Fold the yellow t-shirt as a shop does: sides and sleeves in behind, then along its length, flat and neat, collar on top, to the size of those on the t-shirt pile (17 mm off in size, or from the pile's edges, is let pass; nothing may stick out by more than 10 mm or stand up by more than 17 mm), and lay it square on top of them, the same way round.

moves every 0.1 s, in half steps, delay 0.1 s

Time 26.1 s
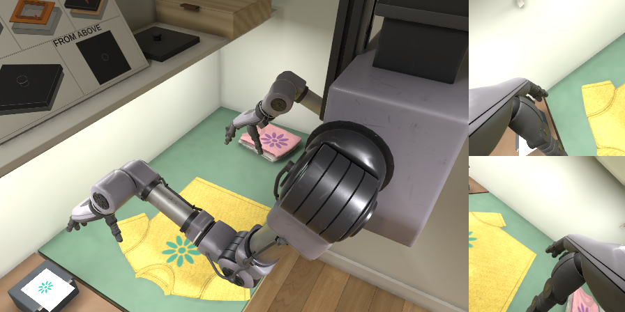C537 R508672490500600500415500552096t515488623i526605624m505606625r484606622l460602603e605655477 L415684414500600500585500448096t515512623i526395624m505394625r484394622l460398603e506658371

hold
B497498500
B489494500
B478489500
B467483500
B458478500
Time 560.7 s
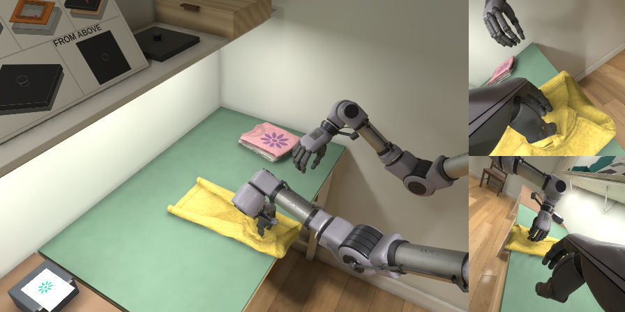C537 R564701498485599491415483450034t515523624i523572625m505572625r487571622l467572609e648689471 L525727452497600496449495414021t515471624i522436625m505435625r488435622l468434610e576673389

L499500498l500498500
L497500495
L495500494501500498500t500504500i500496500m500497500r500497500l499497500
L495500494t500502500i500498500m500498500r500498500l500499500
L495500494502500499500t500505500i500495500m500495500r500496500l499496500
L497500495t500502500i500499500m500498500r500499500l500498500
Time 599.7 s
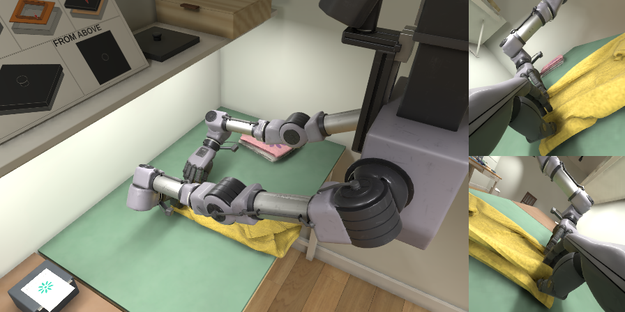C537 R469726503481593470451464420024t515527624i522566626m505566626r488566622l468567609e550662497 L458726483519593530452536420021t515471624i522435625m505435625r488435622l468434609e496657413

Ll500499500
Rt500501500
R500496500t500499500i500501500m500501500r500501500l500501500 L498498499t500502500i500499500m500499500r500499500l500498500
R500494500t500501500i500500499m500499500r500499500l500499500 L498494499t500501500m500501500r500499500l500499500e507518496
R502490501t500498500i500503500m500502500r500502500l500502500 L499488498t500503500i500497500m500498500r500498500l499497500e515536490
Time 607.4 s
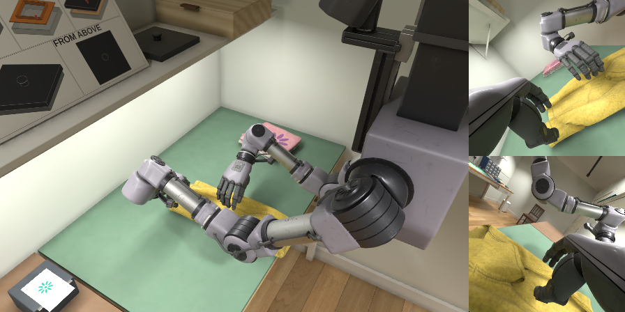C537 R502718473483592466459462417046t515516624i523578625m505577625r487577622l465578609e581698466 L457709470512596525457527414040t515480624i523426625m505426625r487426622l466425609e509680402

R527498550513518491500t500502500i500498500m500498500
R530498555515520490500t500504500i500497500r500496500l501496500
R531498557515520490500t500509498i500494499m500496499
R529500557514522489500t500501500i500497500m500498500r500497500
R526500552511520491500t500499500i500499500m500499500l500498500
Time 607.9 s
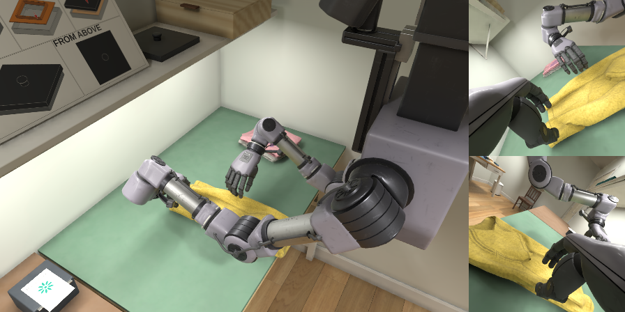C537 R510718487486597481443476421035t515524624i523573625m505574625r487573622l466573609e588700471 L457709470512596525457527414040t515480624i523426625m505426625r487426622l466425609e509680402

R521500542511514493500t500501500i500499500m500499500r500498500
R514500529507510496500t500499500i500499500m500498500r500499500
R507500519503506497500t500501500m500499500
R504500507t500505500i500497500m500499500
Rt500498500i500501500m500501500
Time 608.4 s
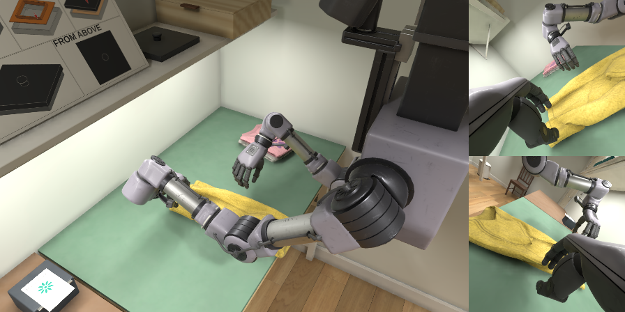C537 R515718498490599489432485428031t515525624i523570625m505571625r487571622l467572609e593701477 L457709470512596525457527414040t515480624i523426625m505426625r487426622l466425609e509680402

R500500500i500501500m500499500
R500500500
B499501500
B495508500
B488520500
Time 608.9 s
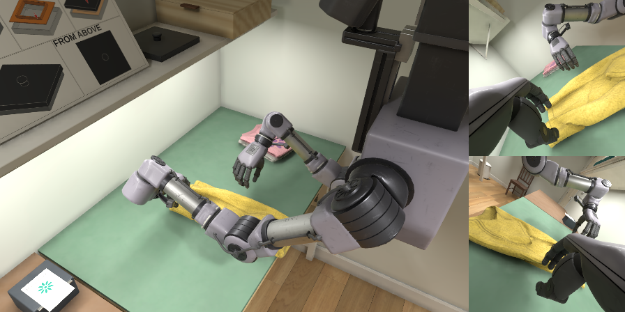C537 R515718498490599489432486428033t515523624i523570625m505571625r487571622l467572609e593701477 L457709470512596525457527414040t515480624i523426625m505426625r487426622l466425609e509680402

R500502494500502500500 B480533500
B474542500
B471546500
B473543500
B477537500
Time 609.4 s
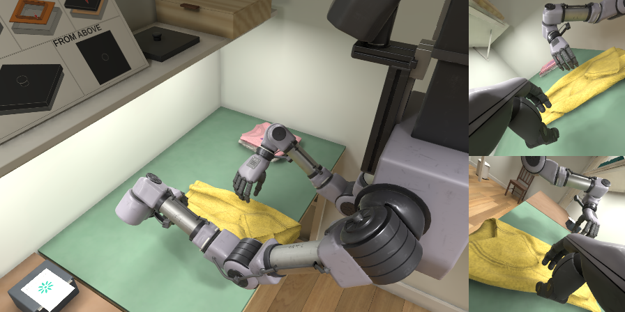C537 R515718474490599490432486428033t515523624i523570625m505571625r487571622l467572609e593701450 L457709446512596524457527414040t515480624i523426625m505426625r487426622l466425609e509680376

B485524500
hold
hold
hold
hold
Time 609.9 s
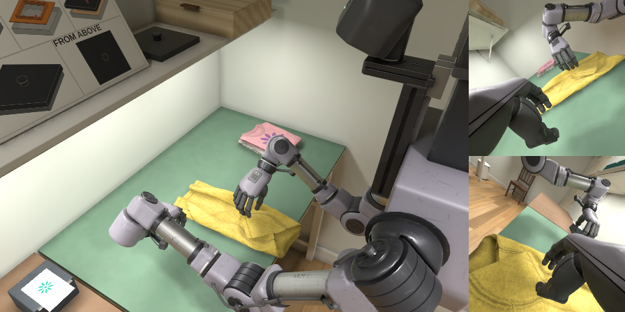C537 R516718464490599490432486428033t515523624i523571625m505571625r487571622l467572609e593701443 L458709436512596525457527414040t515480624i523426625m505426625r487426622l466425609e509680368

hold
hold
hold
R500502500
R500506500
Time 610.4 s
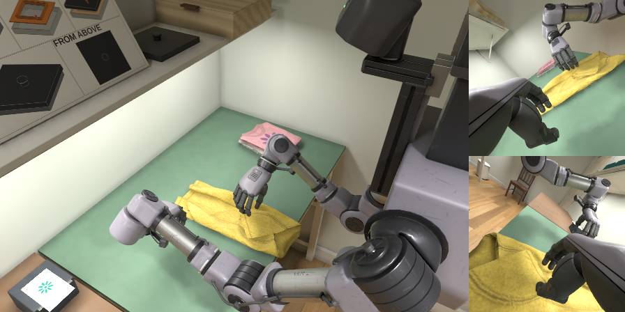C537 R516718465490599490432486428033t515523624i523571625m505571625r487571622l467572609e593701443 L458709436512596525457527414040t515480624i523426625m505426625r487426622l466425609e509680369

R500512500502500499500
R500516500503500497500
R498518499503500497500
R500520500503500497500
R500520500503500497500
